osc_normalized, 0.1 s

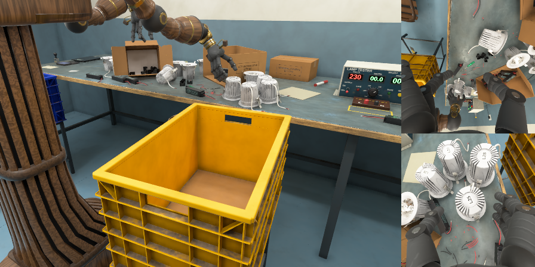R 702 -391 892, 9 -61 -79, -97 11 -20, 98, tips 0 -58 145, 23 57 147, 0 57 147, -23 57 147. L 671 82 1032, 12 -36 -93, 98 18 6, 59, tips 0 39 145, 23 -103 129, 0 -38 147, -23 -103 129. Camera -514 -956 1172, 78 47 -42, 51 -86 0

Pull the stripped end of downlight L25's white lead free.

[0.004, -0.031, -0.070, 0.008, 0.008, 0.022, -0.35, 0.000, 0.000, 0.000, 0.000, -0.010, 0.000, 0.000, -0.011, 0.000, 0.000, -0.010, 0.000, 0.000, 0.000, 0.000, 0.000, 0.000, 0.000, 0.04, 0.000, 0.000, 0.000, 0.000, 0.000, 0.000, 0.000, 0.000, 0.000, 0.000, 0.000, 0.000]
